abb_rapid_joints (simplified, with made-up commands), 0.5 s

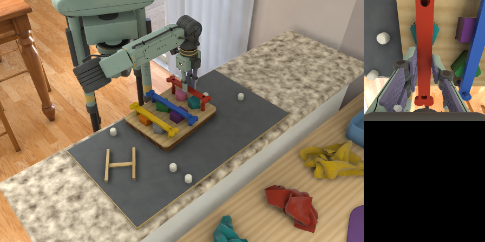R joints 24 114 -61 124 127 -98 78, 443 242 120, 0 0 -100, 51 -86 0, 21. Torso joints 577. Base. Camera 1500 -88 954, -71 20 -68, 28 96 0
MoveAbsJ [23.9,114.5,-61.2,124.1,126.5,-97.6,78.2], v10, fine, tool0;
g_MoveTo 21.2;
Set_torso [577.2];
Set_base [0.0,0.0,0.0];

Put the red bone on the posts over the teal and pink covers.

MoveAbsJ [23.9,112.8,-63.9,126.9,123.8,-95.3,79.1], v60, fine, tool0;
g_MoveTo 0.3;
Set_base [-0.2,0.0,0.0];
